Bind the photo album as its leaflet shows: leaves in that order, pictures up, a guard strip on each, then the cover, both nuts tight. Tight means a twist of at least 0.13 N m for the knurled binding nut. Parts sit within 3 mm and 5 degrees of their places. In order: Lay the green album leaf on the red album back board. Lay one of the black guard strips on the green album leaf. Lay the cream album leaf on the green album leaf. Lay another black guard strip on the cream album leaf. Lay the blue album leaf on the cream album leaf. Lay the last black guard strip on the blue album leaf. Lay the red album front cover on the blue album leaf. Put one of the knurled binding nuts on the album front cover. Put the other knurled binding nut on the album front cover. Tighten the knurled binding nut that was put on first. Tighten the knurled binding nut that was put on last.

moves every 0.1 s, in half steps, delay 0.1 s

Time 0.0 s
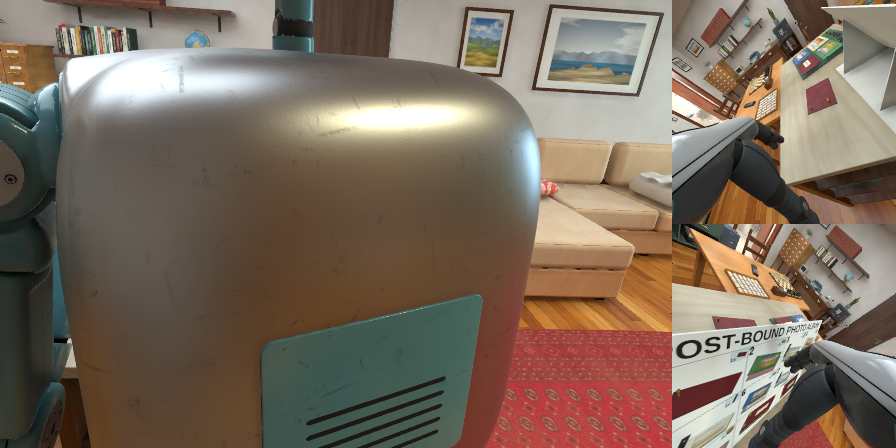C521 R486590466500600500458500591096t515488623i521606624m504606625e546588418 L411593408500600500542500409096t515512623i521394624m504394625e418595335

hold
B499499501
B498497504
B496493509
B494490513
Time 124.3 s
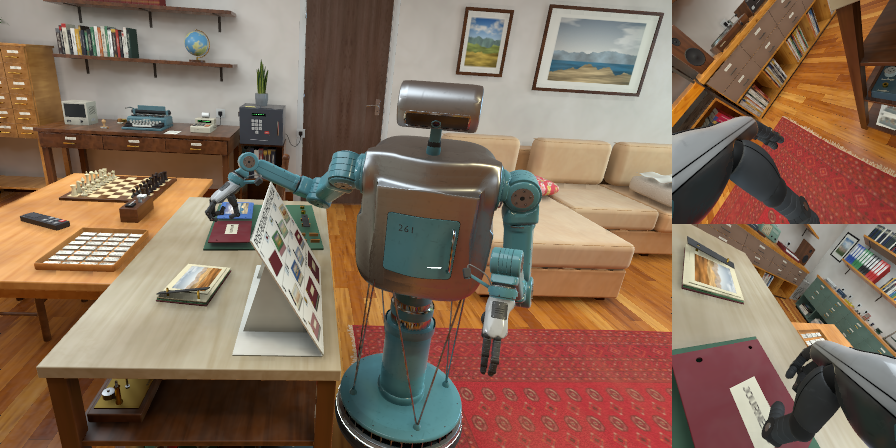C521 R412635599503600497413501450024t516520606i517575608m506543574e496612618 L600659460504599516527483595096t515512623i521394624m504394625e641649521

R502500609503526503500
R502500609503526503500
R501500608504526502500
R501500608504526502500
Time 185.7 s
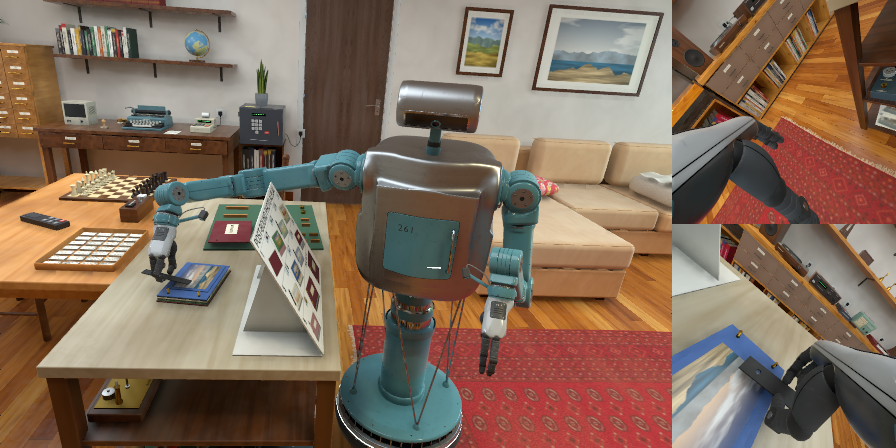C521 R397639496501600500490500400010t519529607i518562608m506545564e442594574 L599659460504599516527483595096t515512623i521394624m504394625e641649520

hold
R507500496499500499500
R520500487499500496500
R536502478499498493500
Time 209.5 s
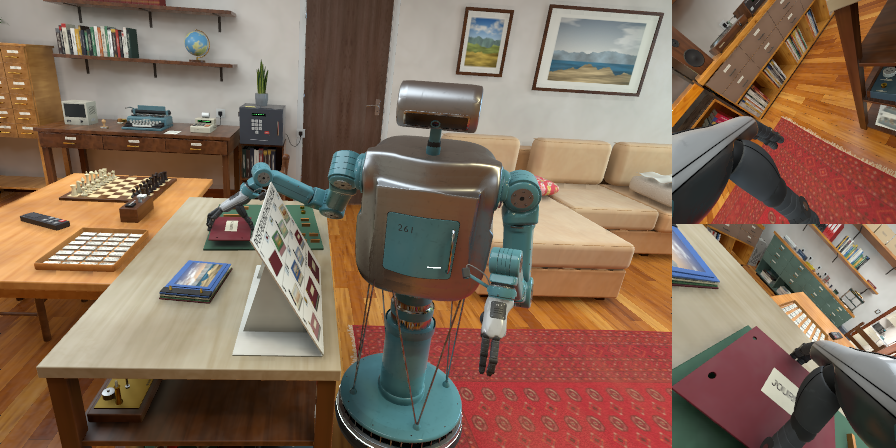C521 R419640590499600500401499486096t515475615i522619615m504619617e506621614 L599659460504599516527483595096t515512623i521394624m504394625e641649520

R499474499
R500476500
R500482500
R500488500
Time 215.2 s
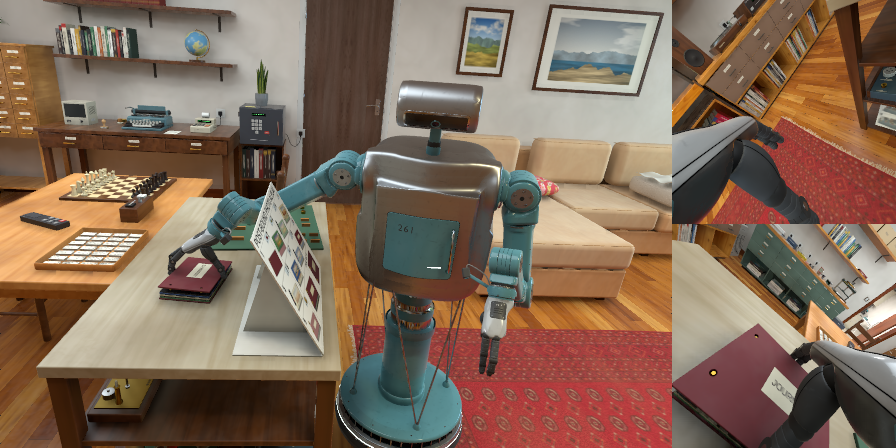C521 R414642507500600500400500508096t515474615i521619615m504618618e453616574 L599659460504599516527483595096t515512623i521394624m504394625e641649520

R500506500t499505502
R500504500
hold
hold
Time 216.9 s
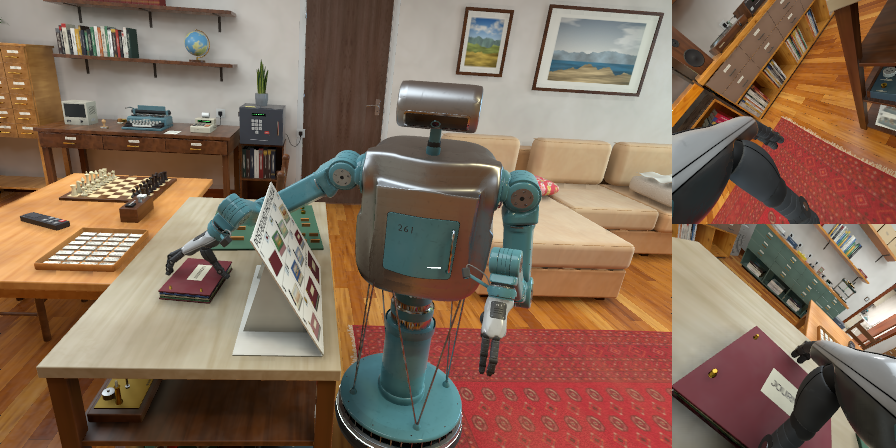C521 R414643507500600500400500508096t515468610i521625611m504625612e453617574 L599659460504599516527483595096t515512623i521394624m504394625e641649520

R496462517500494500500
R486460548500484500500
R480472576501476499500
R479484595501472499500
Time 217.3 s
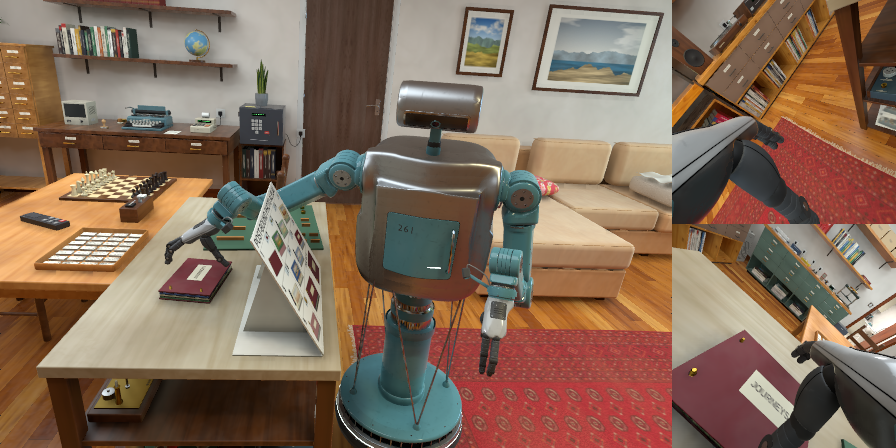C521 R412635516500600500400500498096t515468610i521625611m504626612e455616581 L599659460504599516527483595096t515512623i521394624m504394625e641649520

R484492604500470500500
R492494610500472500500e570518577
R498496610501476501500e572512570
R505496609501478501500e574510560
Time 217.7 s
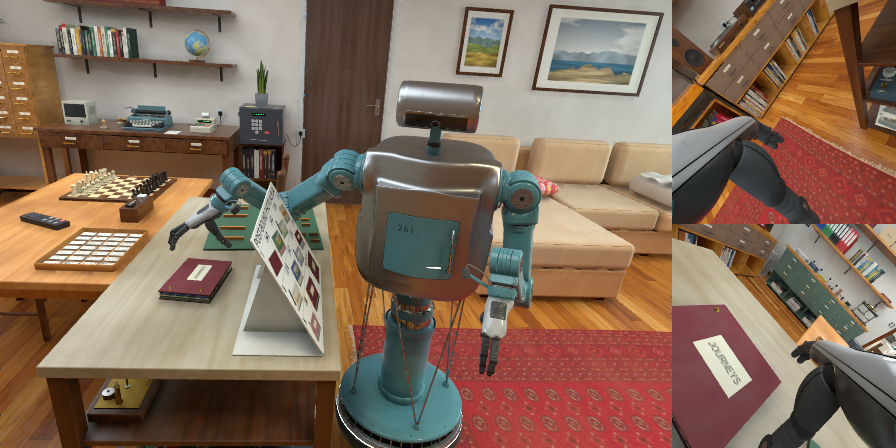C521 R410634536501600500402501479096t515468610i521625611m504626612e466620593 L599659461504599516527483595096t515512623i521394624m504394625e641650520

R512498608500480500500e575508553
R519498607500482500500
R523498606500484500500
R528500605501484499500
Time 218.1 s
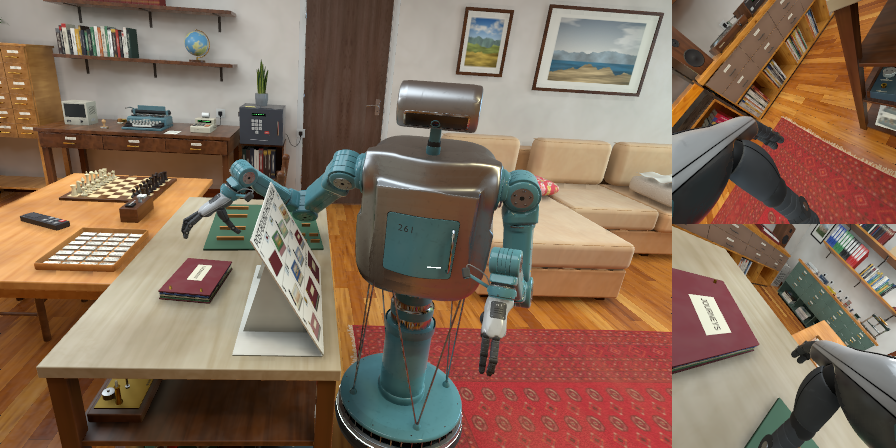C521 R413633558500600499406500465096t515468610i521625611m504626612e482621605 L599659460504599516527483595096t515512623i521394624m504394625e641649520

R532500603501486499500
R535500601500488500500
R538500601500490500500
R541500601501490499500
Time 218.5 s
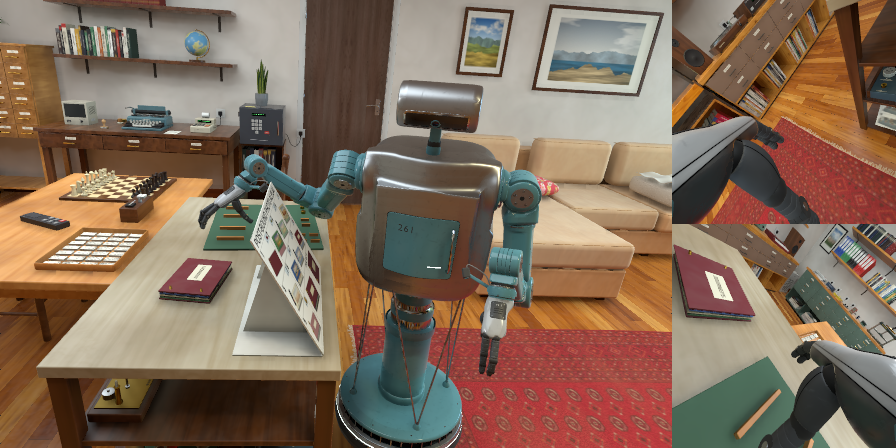C521 R420633583500600499411499455096t515468610i521625611m504626612e500620614 L599659460504599516527483595096t515512623i521394624m504394625e641649520

R542500600501490499500
R544502598500492500500
R546502598500494500500
R549502596501494499500e543486509
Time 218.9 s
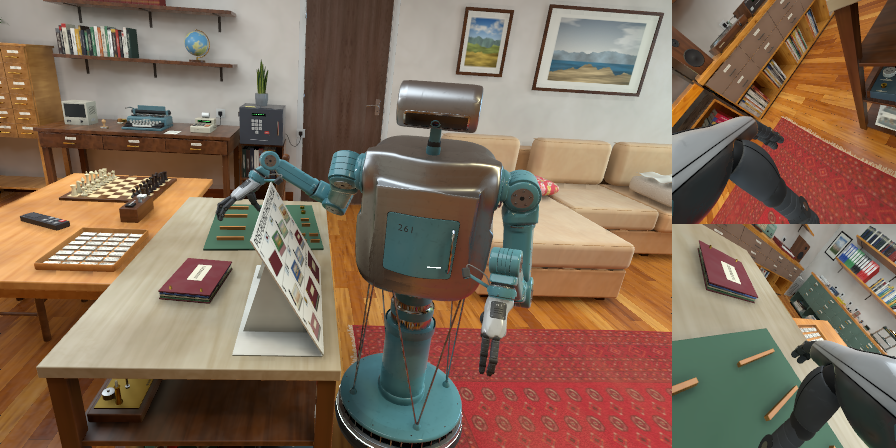C521 R430633604500600499414499450096t515468610i521625611m504626612e513617617 L599659460504599516527483595096t515512623i521394624m504394625e641649520

R549500596501494499500e539486507
R551502594501494499500e534486507
R554502595e532482509
R555502593500496500500
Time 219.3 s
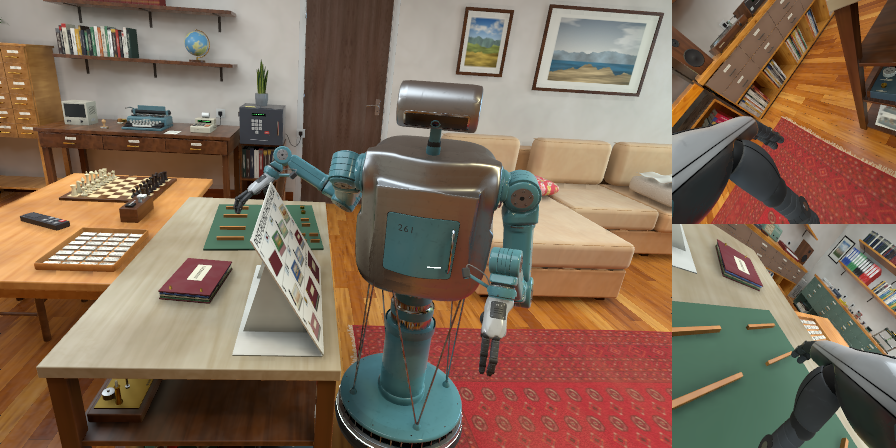C521 R439634622500600500416500446096t515468610i521625611m504626612e518615619 L599659461504599516527483595096t515512623i521394624m504394625e641649520

R555500593500496500500
R555502593
R557502592501498499500
R558502590
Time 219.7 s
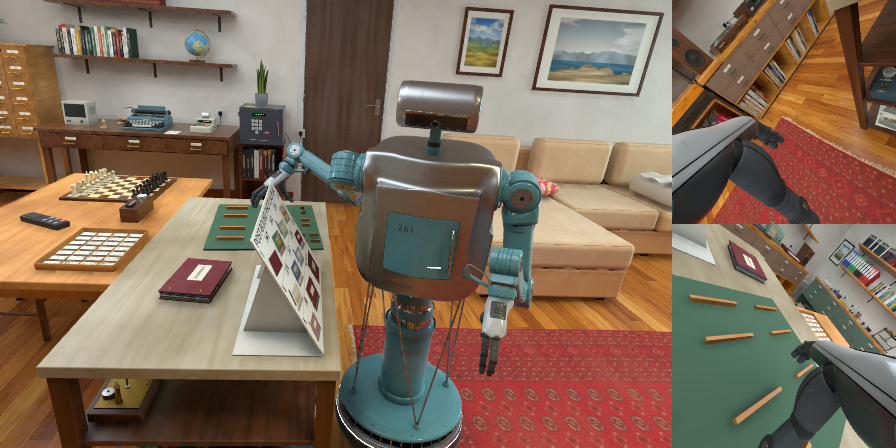C521 R451634642500600499417499445096t515468610i521625611m504626612e524610621 L599659460504599516527483595096t515512623i521394624m504394625e641649520

R558502590501498499500
R558502590
R558500588
R557500583
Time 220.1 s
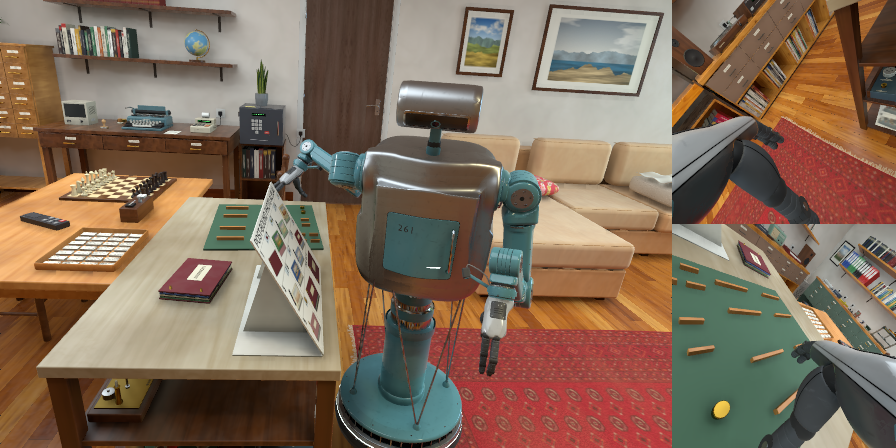C521 R463634661500600499418499443096t515468610i521625611m504626612e524602624 L599659460504599516527483595096t515512623i521394624m504394625e641649520

R548502570501498499500
R533502554
R518502532
R508500515
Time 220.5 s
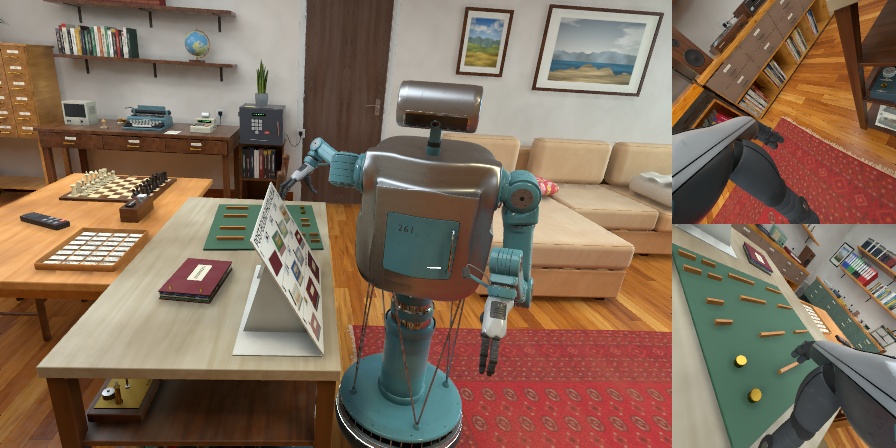C521 R472634674499600499418499443096t515468610i521625611m504626612e519592628 L599659461504599516527483595096t515512623i521394624m504394625e641649520

R503500503
hold
hold
hold
Rt500502502i500498503m500499501
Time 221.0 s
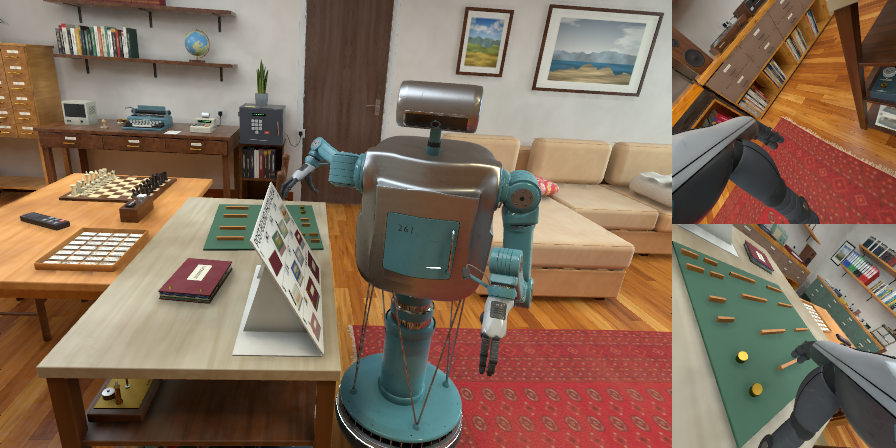C521 R473635675500600500418500443096t515468610i521625611m504626612e517591628 L599659460504599516527483595096t515512623i521394624m504394625e641649520

Rt501507507i501492508m501495505
Rt501513510i502487510m501488509
Rt498517510i502486509m502487510
Rt501513506i502488506m501486508
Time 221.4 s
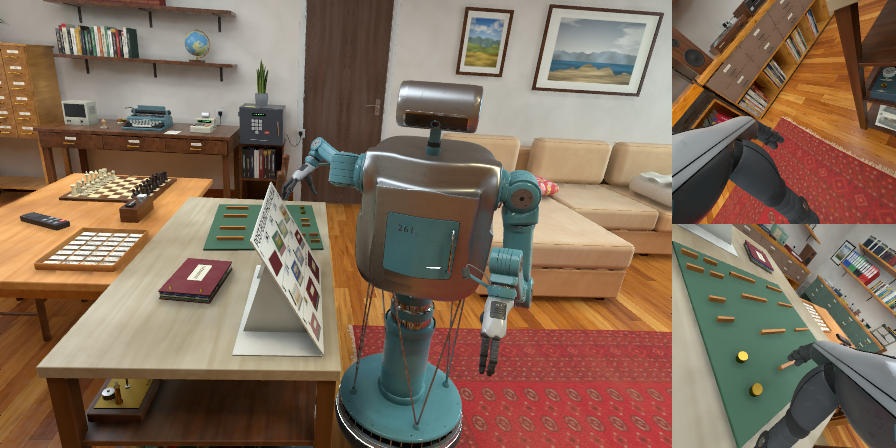C521 R473635675500600500418500443096t516477619i523615620m505618619e518591628 L599659460504599516527483595096t515512623i521394624m504394625e641649520

Rt500507503
hold
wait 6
Rt500510501i500491501m500494500
Rt500516501i500485501m500489500
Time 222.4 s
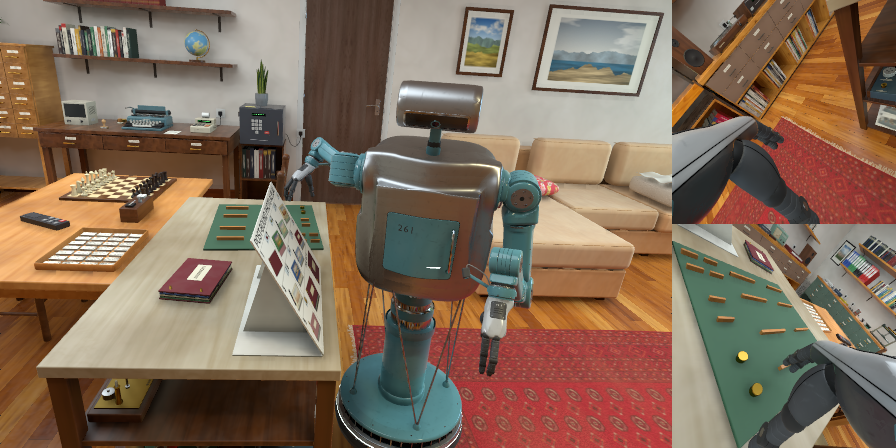C521 R473635675500600500418500443096t515488623i524606624m506606625e518591628 L599659460504599516527483595096t515512623i521394624m504394625e641649520

Rt500515501i500486501m500488500
Rt500513500i500488500m500488500
Rt500513500i500488500m500488500
Rt500513500i500489500m500488500
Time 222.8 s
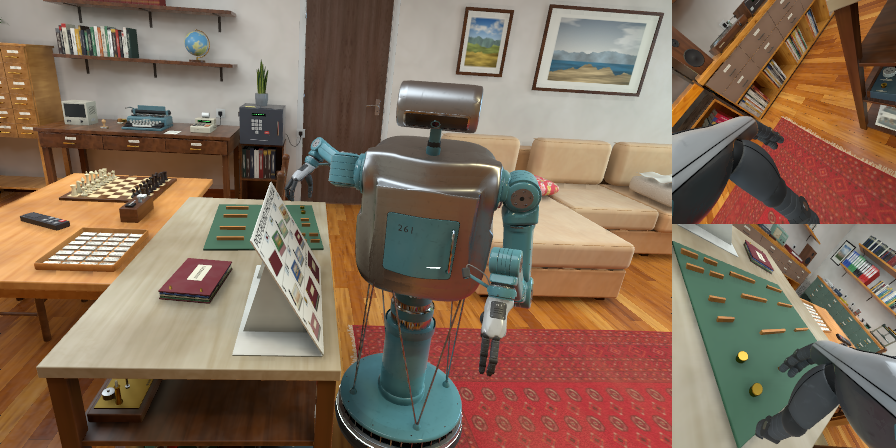C521 R473635675500600500418500443071t515505624i524589626m506593625e518591628 L599659460504599516527483595096t515512623i521394624m504394625e641649520

Rt500512500i500488500m500488500
Rt500509500i500490500m500488500
Rt500502500i500494500m500490500
Rt500502500i500497500m500495500
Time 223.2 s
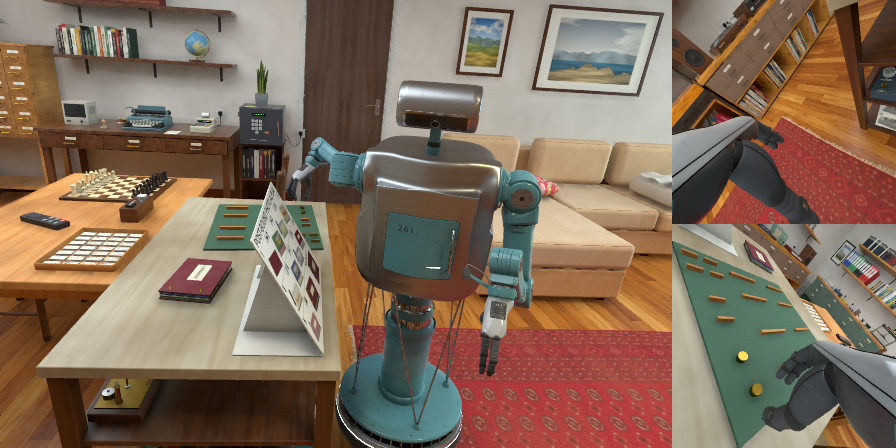C521 R473635675500600500418500443039t515521624i524573626m506575625e518591628 L599659460504599516527483595096t515512623i521394624m504394625e641649520

Ri499498500m500499500
Rt501512498i499493499m500496499
Rt500501500i500499500m500499500
Rt500499500i500502500
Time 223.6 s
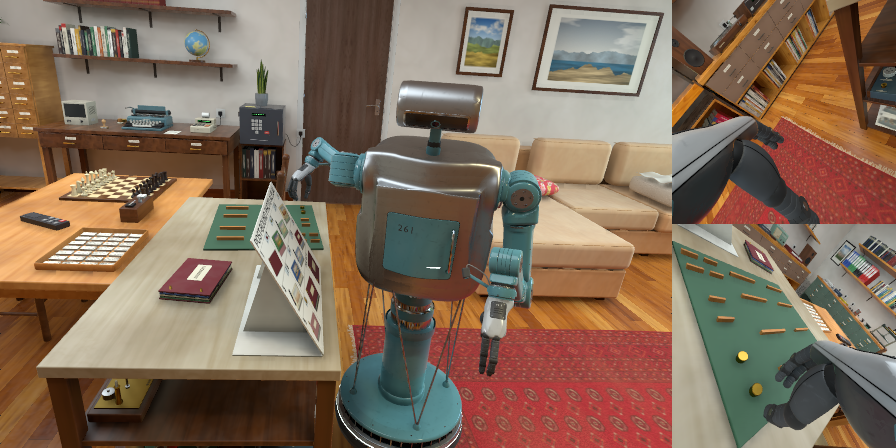C521 R473635675500600500418500443032t515524624i523569625m506572625e518591628 L599659460504599516527483595096t515512623i521394624m504394625e641649520

hold
hold
hold
R506508489
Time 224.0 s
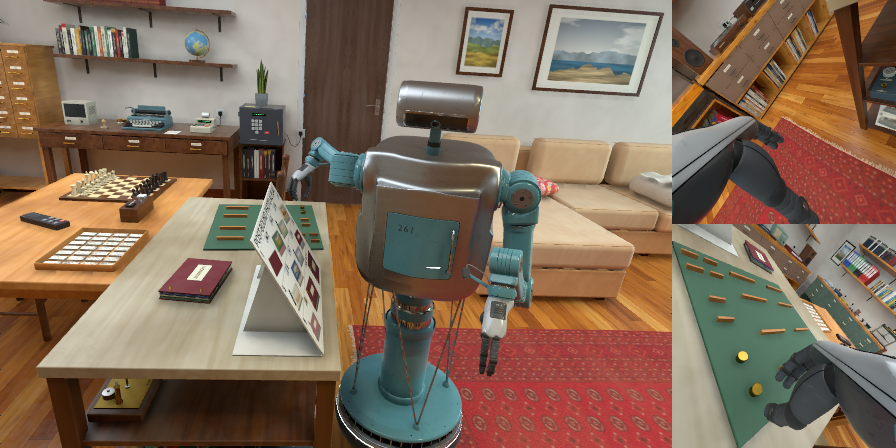C521 R473635675500600500418500443033t515523624i523571625m506571625e518591628 L599659460504599516527483595096t515512623i521394624m504394625e641649520

R514518479
R518524478
R514528482
R506530489
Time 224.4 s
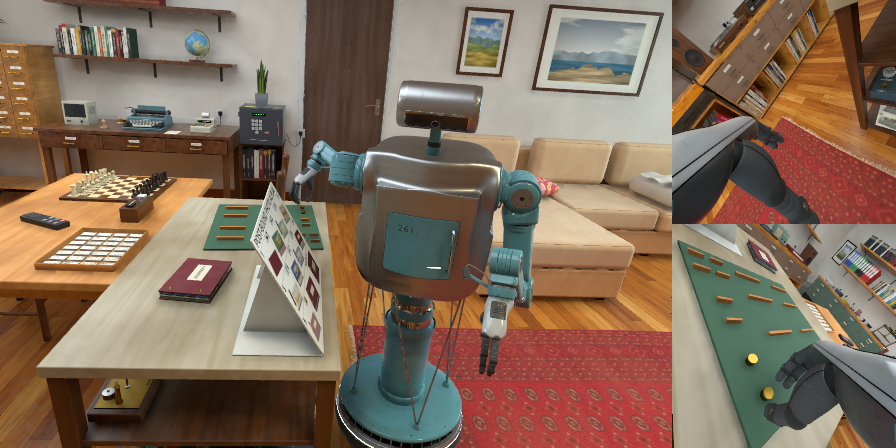C521 R475638672500600500418500443033t515523624i523571625m506571625e523596627 L599659460504599516527483595096t515512623i521394624m504394625e641649520

R502526496
R501516499
R500506500
hold
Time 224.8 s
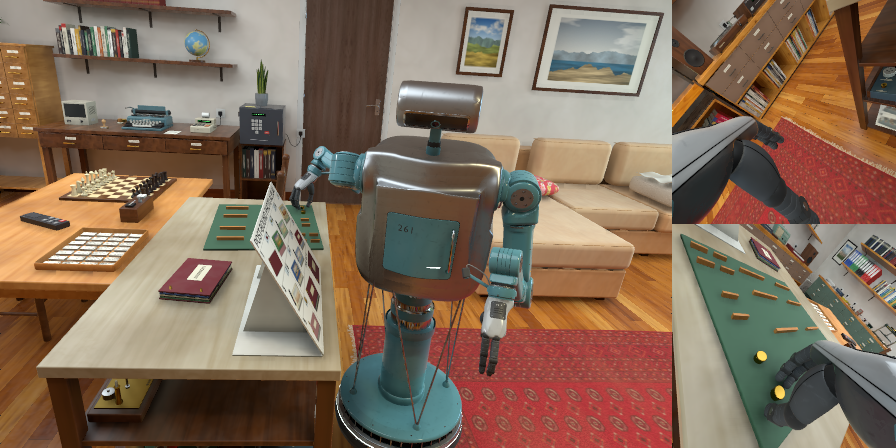C521 R476643670500600500418500443033t515523624i523571625m506571625e525599625 L599659460504599516527483595096t515512623i521394624m504394625e641649520

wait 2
Rt500502500i500497500m500497500
Rt500504500i500495500m500495500
Ri500495500
Rt500504500i500495500m500495500
Rt500503500i500495500m500495500
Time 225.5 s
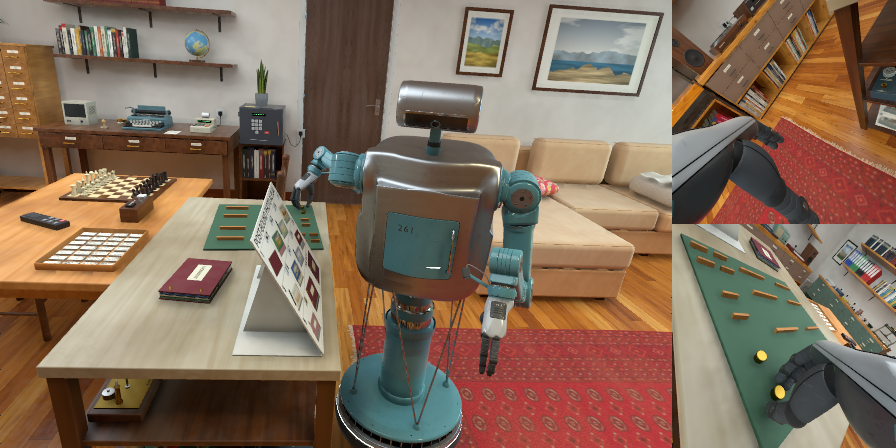C521 R476643670500600500418500443025t515526624i523566625m506566625e524599625 L599659460504599516527483595096t515512623i521394624m504394625e641649520

Rt500503500i500495500m500495500
Rt500503500i500495500m500495500
Rt500504500i500495500m500495500
Ri500495500m501495500
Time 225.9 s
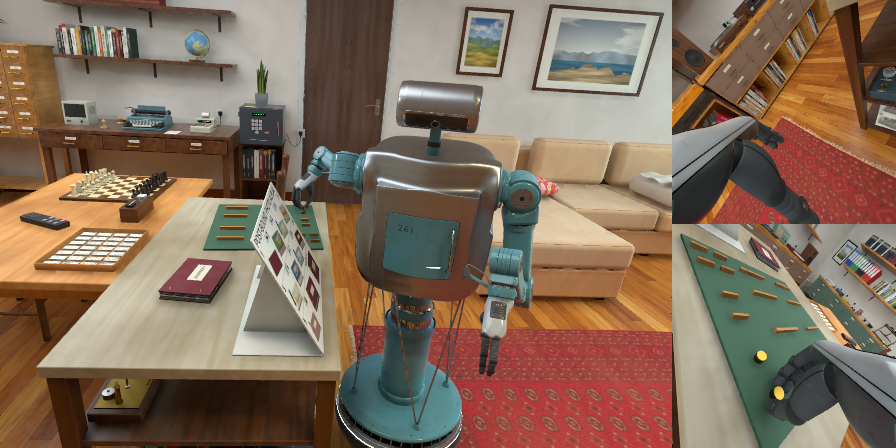C521 R476643670500600500418500443015t516530624i524560626m506560625e524599625 L599659460504599516527483595096t515512623i521394624m504394625e641649520

Rt499500500i500498500m500499500
Rt500505499i500498499m500498499
Rt501510497i499496498m500496497
Rt501514496i499494498m500494497
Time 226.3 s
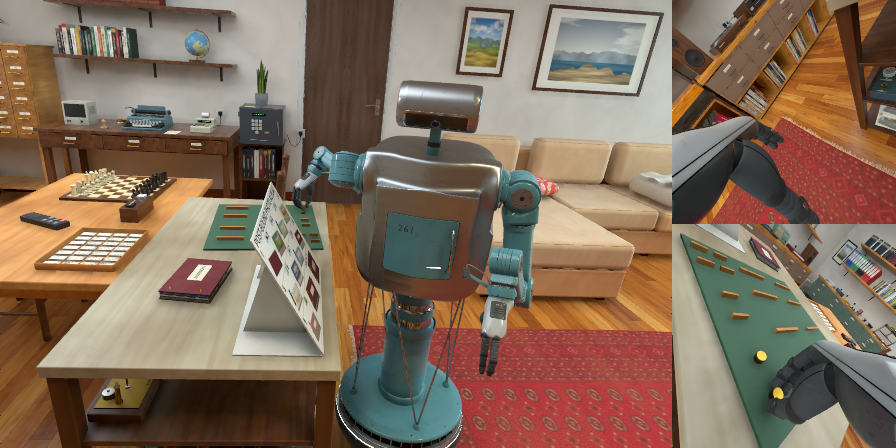C521 R476643670500600500418500443014t515530625i524558626m506559626e524599625 L599659460504599516527483595096t515512623i521394624m504394625e641649520

hold
Ri499493498m499494498
hold
hold
